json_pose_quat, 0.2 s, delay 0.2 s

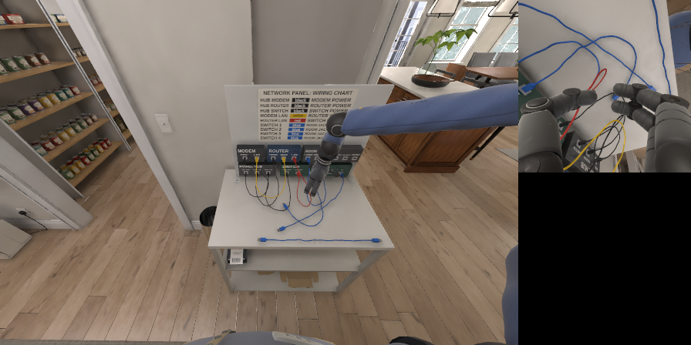R 726 -268 171, 4 7 -100, -87 49 0, 22, tips 0 -23 159, 15 22 160, -15 22 160. Base. Head 0 42. Camera 141 -7 815, 74 0 -67, 0 -100 0
{"arm": {"position": [0.726, -0.268, 0.171], "rotation": [0.035, -0.502, 0.864, 0.022], "gripper": 0.022, "thumb": [0.000, -0.023, 0.159], "index": [0.015, 0.022, 0.160], "middle": [-0.015, 0.022, 0.160]}, "base": [0.000, 0.000, 0.000], "head": [0.000, 0.734]}

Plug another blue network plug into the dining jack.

{"arm": {"position": [0.682, -0.198, 0.190], "rotation": [0.027, -0.624, 0.781, 0.028]}, "base": [0.000, 0.000, 0.001], "head": [0.002, 0.733]}
